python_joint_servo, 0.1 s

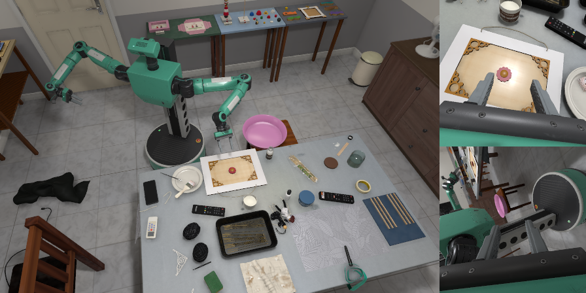R joints 50 108 -67 100 -22 94 -22, 320 -518 180, -11 88 -47, 5 -46 -88, 42. L joints 86 117 -86 130 -125 62 59, 386 643 171, 55 42 -72, 60 -80 0, 61. Torso joints 503. Base. Camera 1368 948 1545, -57 -20 -80, -32 95 -1
right.servo_j([0.864, 1.888, -1.172, 1.743, -0.378, 1.636, -0.388])
right.gripper.move(0.042)
left.servo_j([1.506, 2.049, -1.504, 2.260, -2.181, 1.089, 1.022])
left.gripper.move(0.061)
torso.move(0.503)
base.move(0.000, 0.000, 0.000)

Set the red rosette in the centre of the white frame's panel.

finish()
